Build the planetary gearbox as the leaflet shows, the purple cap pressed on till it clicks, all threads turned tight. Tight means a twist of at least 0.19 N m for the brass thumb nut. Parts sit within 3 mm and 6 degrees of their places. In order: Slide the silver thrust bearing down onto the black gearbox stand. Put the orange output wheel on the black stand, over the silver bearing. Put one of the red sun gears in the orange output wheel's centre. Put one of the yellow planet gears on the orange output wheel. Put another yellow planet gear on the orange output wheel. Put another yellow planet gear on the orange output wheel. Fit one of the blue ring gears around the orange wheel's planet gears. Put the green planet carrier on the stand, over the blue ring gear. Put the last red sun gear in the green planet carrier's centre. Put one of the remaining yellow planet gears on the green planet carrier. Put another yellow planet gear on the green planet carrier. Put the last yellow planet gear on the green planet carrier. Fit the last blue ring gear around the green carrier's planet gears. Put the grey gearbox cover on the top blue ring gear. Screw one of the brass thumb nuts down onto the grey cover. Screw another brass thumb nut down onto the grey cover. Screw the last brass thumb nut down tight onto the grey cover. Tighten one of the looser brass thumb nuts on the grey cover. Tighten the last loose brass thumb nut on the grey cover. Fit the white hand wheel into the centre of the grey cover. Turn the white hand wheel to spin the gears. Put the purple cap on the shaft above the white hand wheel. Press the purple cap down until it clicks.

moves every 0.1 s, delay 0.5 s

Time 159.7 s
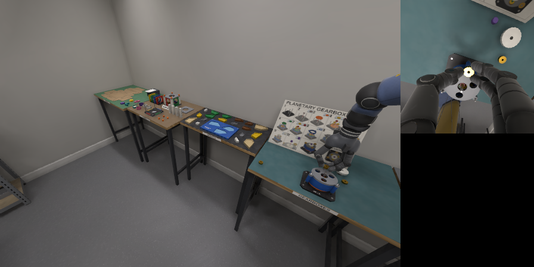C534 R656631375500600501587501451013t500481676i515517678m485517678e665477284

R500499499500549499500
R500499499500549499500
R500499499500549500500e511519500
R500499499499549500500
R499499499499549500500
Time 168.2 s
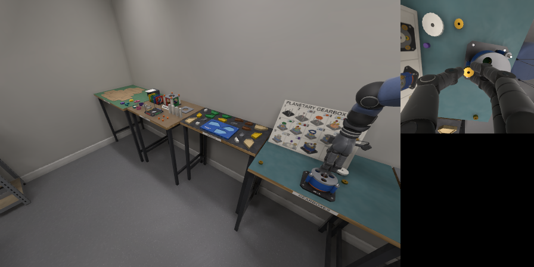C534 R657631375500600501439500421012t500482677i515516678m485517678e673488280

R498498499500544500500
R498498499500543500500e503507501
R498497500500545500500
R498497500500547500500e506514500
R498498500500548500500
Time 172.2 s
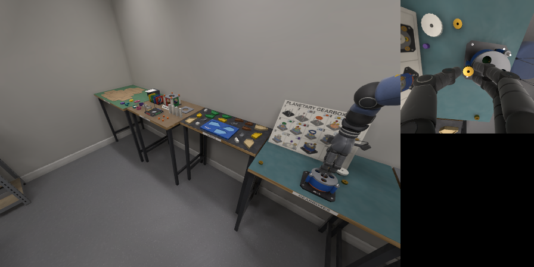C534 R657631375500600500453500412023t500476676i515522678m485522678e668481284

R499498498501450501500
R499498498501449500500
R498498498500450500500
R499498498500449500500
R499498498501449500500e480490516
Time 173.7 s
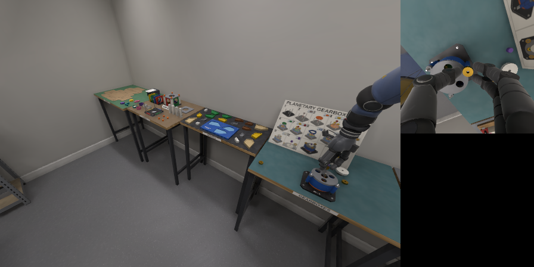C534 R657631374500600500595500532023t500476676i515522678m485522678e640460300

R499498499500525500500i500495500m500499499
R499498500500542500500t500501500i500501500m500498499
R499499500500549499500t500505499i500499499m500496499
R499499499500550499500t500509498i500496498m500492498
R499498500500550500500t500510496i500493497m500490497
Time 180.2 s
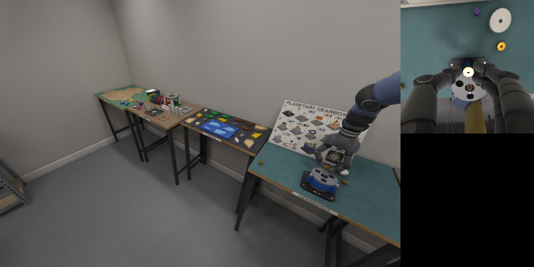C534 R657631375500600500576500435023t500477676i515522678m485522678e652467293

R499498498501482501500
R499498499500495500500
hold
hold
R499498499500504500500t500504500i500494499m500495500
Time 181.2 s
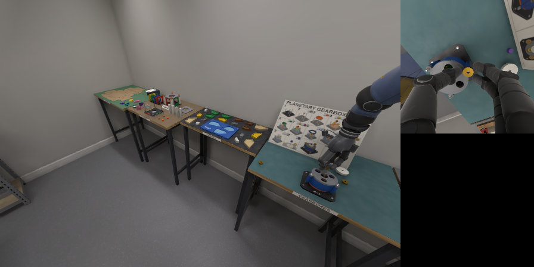C534 R657631374500600500595500532023t500477676i515522678m485522678e638459301

R499499500499549500500t500508497i500495498m500495498
R499499500500550499500t500510496i500493497m500493497
R499499500500550499500
R500498500500550499500i500493498m500493498
R500498499500551500500m500493498
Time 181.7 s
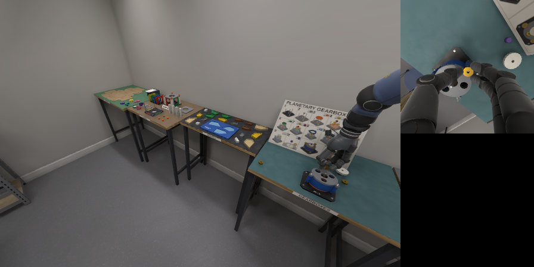C534 R657631375500600500600500500015t500480677i515517678m485518679e645463296

R500498499500550500500e519519494
R500498499499551500500
R499498500499551499500
R499499499500550499500
R499498499500550500500e517520494
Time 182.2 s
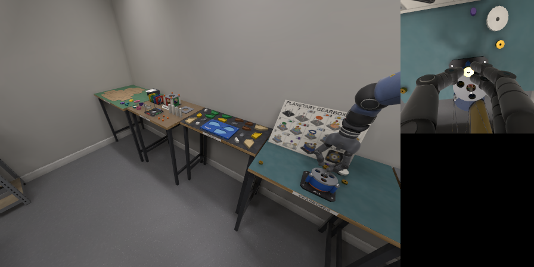C534 R657631375500600500558500418012t500482676i515516678m485517678e657471289

R500498499500551500500
R499499499499550500500
R499498499499549500500
R499499499500549499500e513520496
R498499498500548499500i500492497
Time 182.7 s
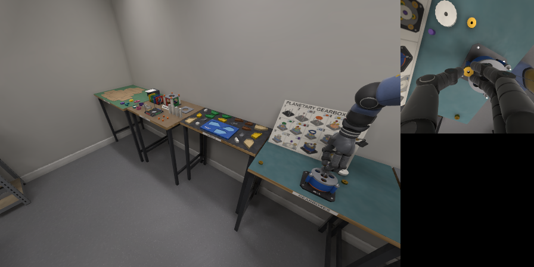C534 R657631375500600500466500406012t500481676i515516678m485516678e667480284

R498498499500548500500
R498499499500548500500
R498498499500548500500e510519498
R498498499500546500500
R498498499500543500500
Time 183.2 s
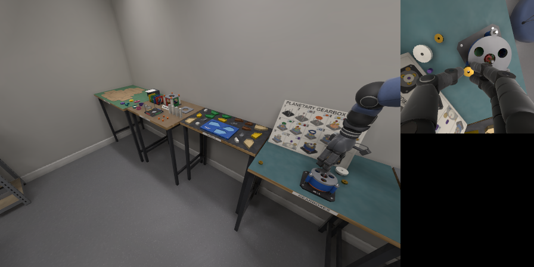C534 R657631375500600500404500473012t500481676i515516678m485516678e675490280

R498498500500544500500e504509502
R498498500499546500500
R498498500500548500500e506514501
R498499499500548500500
R498498499500548500500i500494497m500497498
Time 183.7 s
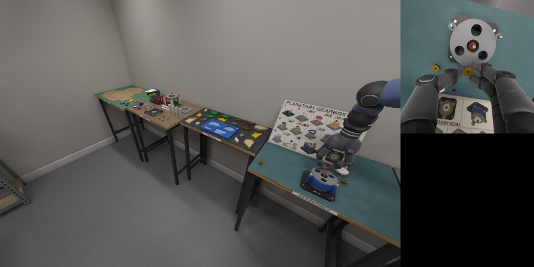C534 R657631374500600501419500558012t500481676i515515678m485515678e681500276

R498499500500548500500
R498498500500548500500e507518500
R498498500500539500500
R498498500500520499500
hold
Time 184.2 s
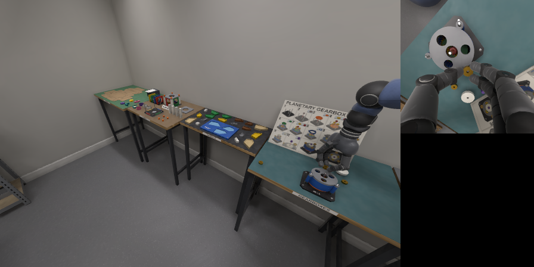C534 R657631374500600500494500600012t500481676i515515678m485515678e684506275

hold
R499498500500497500500t500508497i500495498m500496499e498495501
R499498500500491500500t500503499i500498499m500499499e495488502
R499498500501474500500t500499500i500501500m500501500
R500498499501459501500t500498500i500502500m500502500e494486502
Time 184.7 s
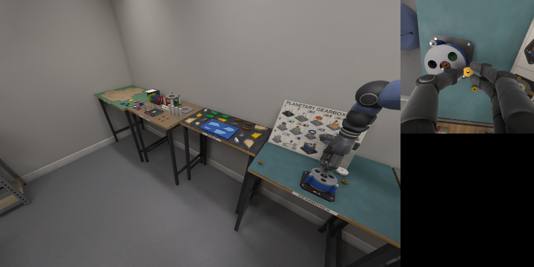C534 R656631374500600500555500584012t500481676i515515677m485516677e687514275

R500498499500451501500t500497500i500503500m500504500
R500498499501450500500
R500499499501451500500m500502500e492485504
R500498499500452500500
R500498499500451500500
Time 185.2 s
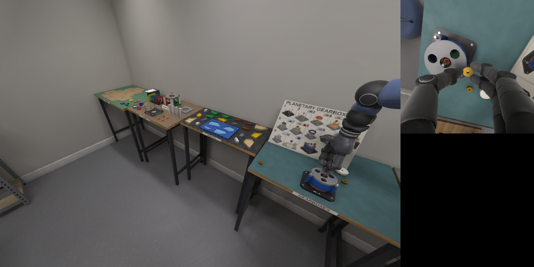C534 R657631374500600500531500595015t500479676i515516677m485517677e685509275

R500498500501451501500e490485506
R500498500501451501500t500501500i500502500m500501500
R499498499501451500500
R499498499501451500500t500501500i500502500m500501501
R500498500500452500500t500499500m500501501e488485510
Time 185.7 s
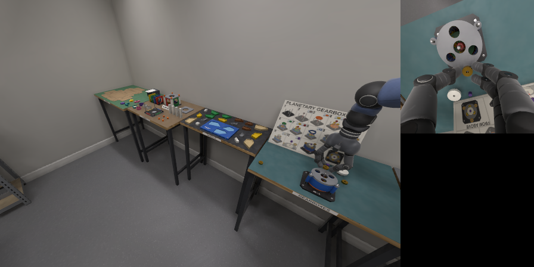C534 R657631374500600500442500581020t500477676i515519678m485520677e680499277

R500498500500452500500
R499499499501452500500i500501500
R498498499501451500500e486485509
R499498499501451500500m500501500
R499498500500452500500
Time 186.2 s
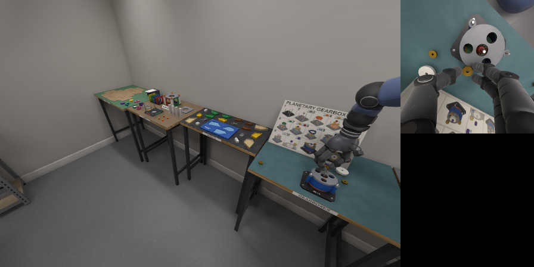C534 R657631375500600500400500501021t500477677i515521678m485521678e674489280

R499498500500452501500e485487512
R498498499501451501500
R498498499501450500500
R499498498501449500500
R499498499501449500500e482487514
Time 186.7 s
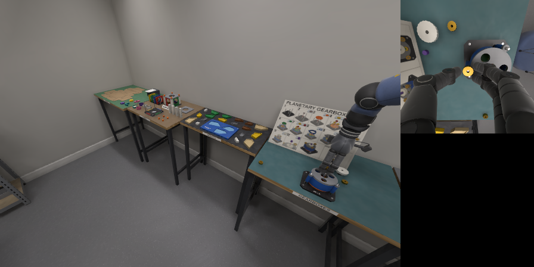C534 R657631375500600500440500420023t500476676i515522678m485522678e666479285

R499498498500449500500
R498498498500449500500
R498498498500449501500
R499498498501449501500e481491515
R500498498501450500500
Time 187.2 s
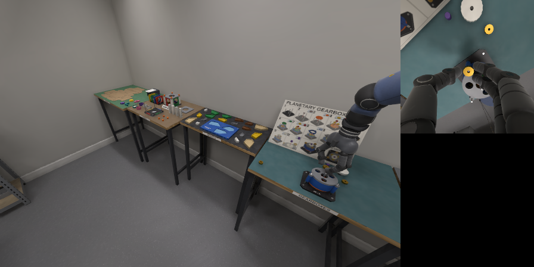C534 R657631375500600500530500405023t500476676i515522678m485522678e656470290

R499498498500449500500
R499498498500450500500
R500498498501463501500
R500498498501483501500
hold
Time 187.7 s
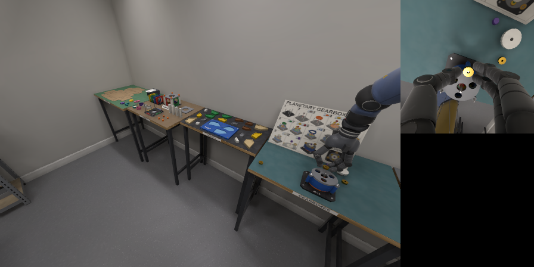C534 R657631375500600500596500472023t500476676i515522678m485522678e644462298

hold
R499498500500501500500m500499500
R499498500500503500500t500505500i500496500m500495500
R499498499500506499500e512508498
R499498498500507499500m500495500e517510494
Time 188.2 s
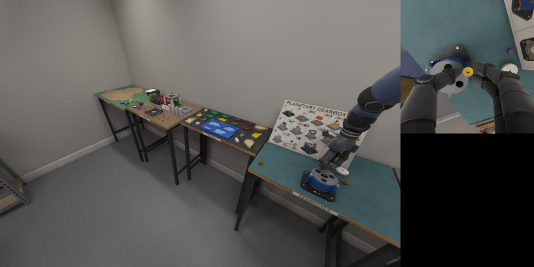C534 R657631374500600501594500534023t500476676i515522678m485522678e636458303

R499498498500510500500t500499500i500496500m500495500e518511493
R499499500500526500500t500499500i500496501m500499500
R499499500500542500500t500501499i500501500m500498499
R499498500500549500500t500506498i500499499m500496498
R499498500499550500500t500510497i500497498m500493497
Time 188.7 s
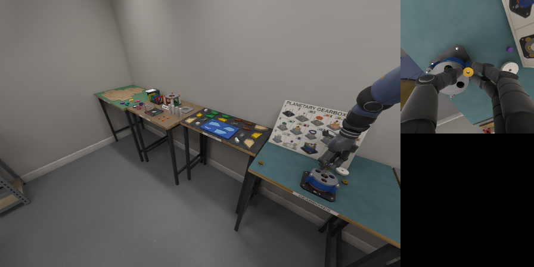C534 R657631374500600500596500528016t500480677i515519678m485519678e638459301

R499498500499550500500t500510497i500494498m500491497
R499499500500551499500i500494498
R500498499500551499500i500493498m500491497e519517493
R500498499500550500500i500494498
R500499499499550500500
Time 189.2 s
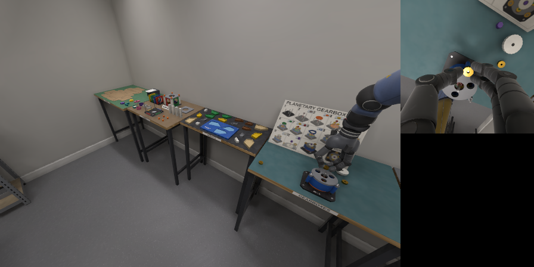C534 R657631375500600501593501464014t500481676i515517678m485518678e648464295

R500499499499550499500
R499499499500551499500
R499499499500550500500e517520494
R499499499499550500500
R499498499499550500500
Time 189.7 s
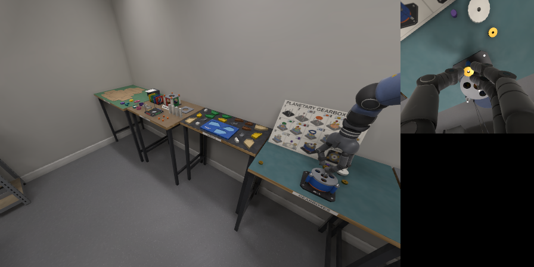C534 R657631375499600501524501403012t500482676i515516677m485517678e659472288

R499499498500549500500
R499499498500549499500
R499499498499548499500e512519498
R498499499499548500500
R498498499500548500500
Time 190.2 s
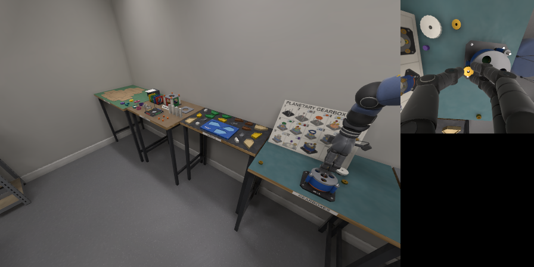C534 R657631375500600500434500425011t500482676i515516677m485515678e668482283

R498499499500548500500m500495498e512520497
R498499499500548500500
R498499499500549500500
R498499499500547500500e508516499
R498499499499544500500e502505503
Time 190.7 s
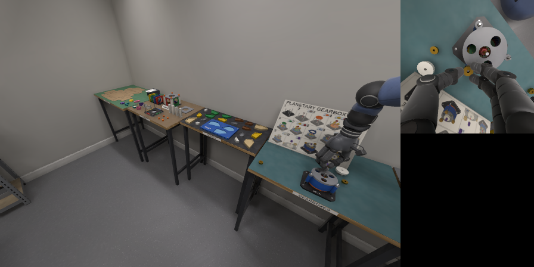C534 R657631374500600500400500508011t500481676i515516677m485515677e676492279

R497499499499543500500
R497499500500545500500
R498499500500547500500
R498499500500547500500e507518500
R497499500500548499500
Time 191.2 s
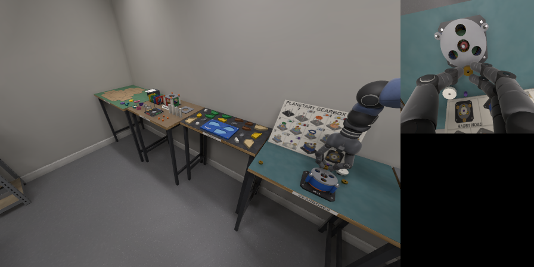C534 R657631374500600500445500584011t500481676i515515677m485514677e682501276

R498498500500539499500
R498499500500520500500
hold
hold
Rt500508497i500496498m500496499
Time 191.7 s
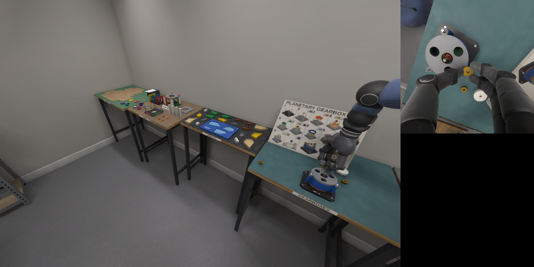C534 R657631374500600500529500596011t500481676i515515677m485515677e685508275

Rt500503499i500499500m500499500
Rt500499500i500501500m500501500
R499498500t500498500i500502500m500502500
Rt500497500i500503500m500503500
Rt500496500i500504500m500504500
Rm500504500
hold
R499497499i500502500m500503500
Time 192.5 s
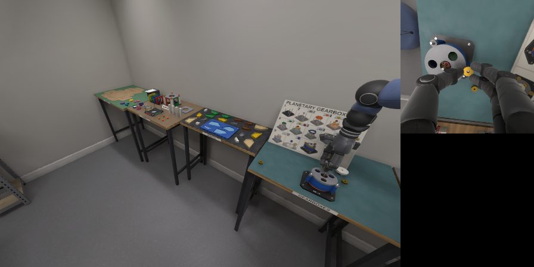C534 R656631374500600500554500584012t500481677i515516677m485516678e686511275

R497489499500497500500i500502500
R494480501500492500500e492479502
R484483505501477500500i500502501e487474510
R474493509501460500500e486480519
R470502511500452500500
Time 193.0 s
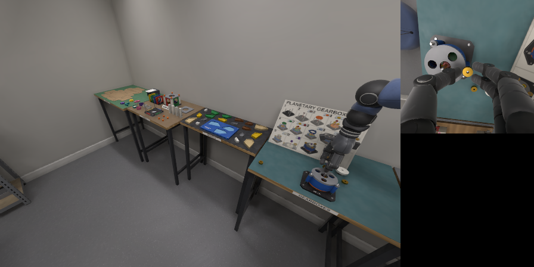C534 R656631374500600500554500584022t500476677i515520677m485520678e687511275

R470505512500451500500
R469506512500451501500
R468506511500451501500e483487527
R469506511501451501500e481486527
R468506512501451501500e480487527
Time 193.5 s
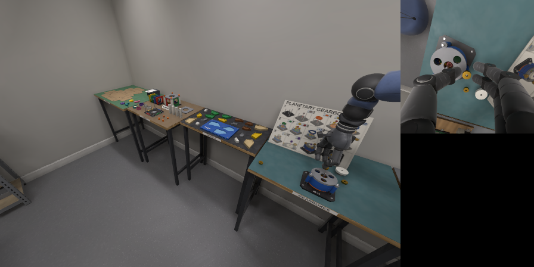C534 R650626377500600500521500598024t500476677i515523678m485522678e681501279

R469507512501451501500e479489528
R469508512501451501500e478490528
R469508511501451501500e477490528
R469508511501450501500e475490528
R469507511500450501500
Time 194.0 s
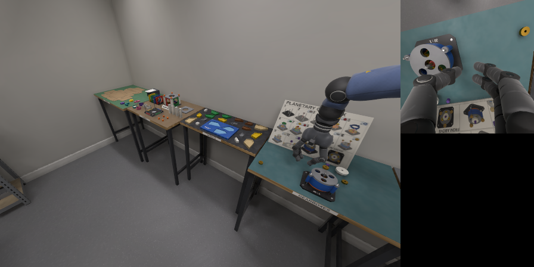C534 R633630384501600500433501575024t500476677i515523678m485522678e671492294

R469507512500451501500
R469508512501452501500
R469508512501451501500
R470507511501452501500e485508523
R471507510501453501500e496518520
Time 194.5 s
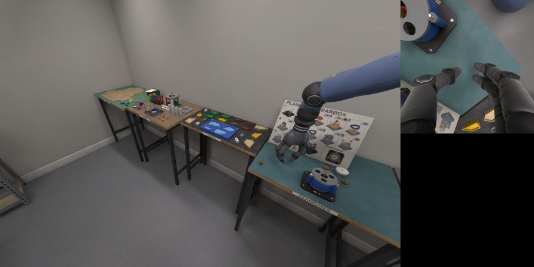C534 R616635391501600500401501489024t500476677i515523678m485522678e656484311

R476507509500460501500e504523517
R480506507500469501500e505522515
R488503504501483501500e505515508
R496499500501495500500e504508503
R499498498
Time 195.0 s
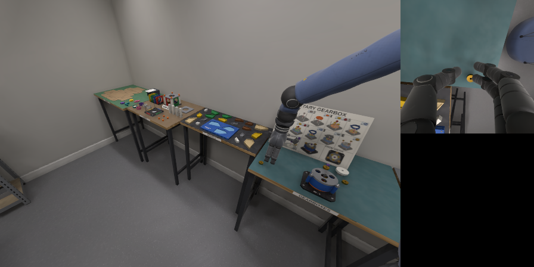C534 R599640398501600500450500414024t500476677i515523678m485522678e641481325

hold
hold
R499503499
R499508498
R499512498
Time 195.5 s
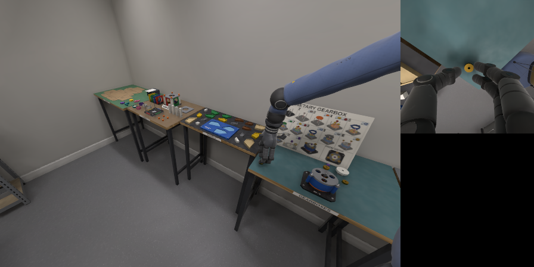C534 R591643401500600500494500400024t500476677i515523678m485522678e642488331

R499513498
R500509499
R500502499
hold
Rt500499500
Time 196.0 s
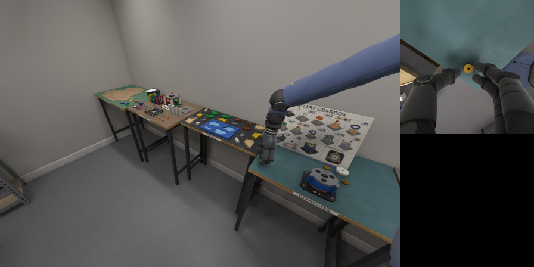C534 R591646401500600500494500400024t500476677i515523678m485522678e642489332

Rt500503500i500496499m500498500
Rt500504500i500494499m500496500
Ri500495500
Rt500504500i500496500m500496500
Rt500504500i500496500m500496500
Rt500499500i500495500m500496500
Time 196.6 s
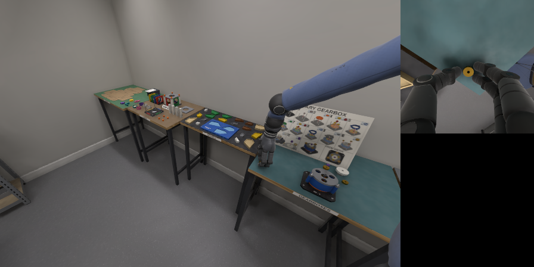C534 R591650401500600500494500400024t500476676i515523678m485522678e642491334

Rt500502499i500499499m500499499
Rt500505498i500497499m500498499
R499499499t500508497i500497498m500497498
R499497499
R499494498500499500500i500496499m500496499
R504488495500493500500
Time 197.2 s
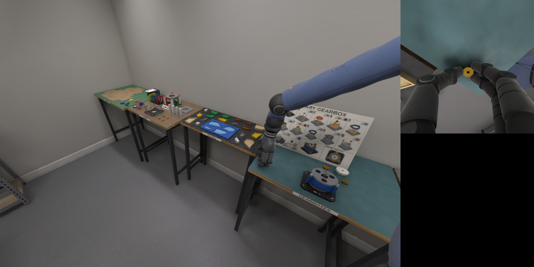C534 R591650401500600500494500400015t500479677i515516678m485517678e642491334

R510483490500485500500
R515482485500478500500i500495498
R519483483500472500500
R521485481500470500500
R522485481500469500500
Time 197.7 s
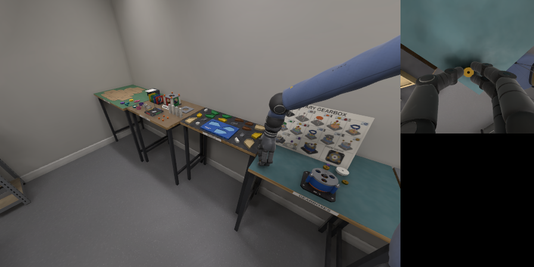C534 R591648400500600500496500400013t500481676i515517678m485518678e642491333

R522484480500469500500
R521484481500469500500
R521484481500469499500
R521485481500469499500
R521485481500469500500
